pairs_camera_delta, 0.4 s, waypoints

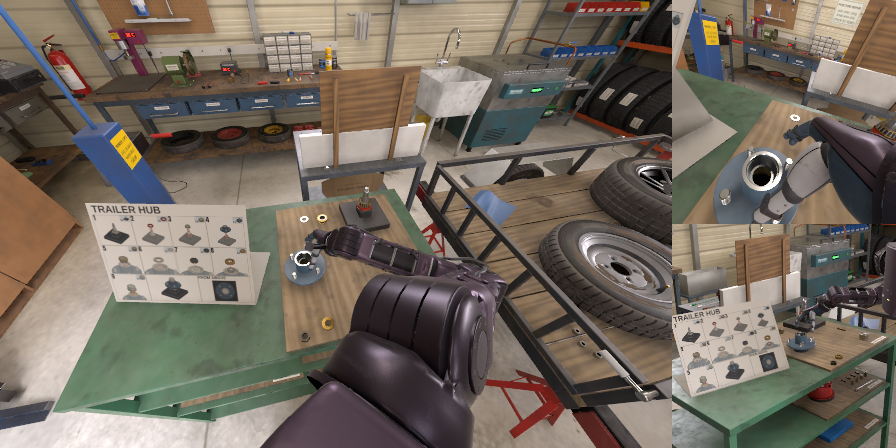R -77 84 665, -47 65 60, -14 -72 68, 81, tips 13 -10 103, 19 89 104, 5 89 105, -8 34 55, -18 33 50. Base. Head -57 47. Camera 1514, 0 -68 -73

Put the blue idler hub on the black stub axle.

position x=-15 y=+19 z=+15 grip=-8 thumb thumb_x=+0 thumb_y=+8 thumb_z=+1 index index_x=+0 index_y=-6 index_z=+1 middle middle_x=+0 middle_y=-5 middle_z=+0 ring ring_x=+0 ring_y=+0 ring_z=-1 little little_x=+0 little_y=+0 little_z=-1 | base forward=+0 left=+0 turn_left=+0.0
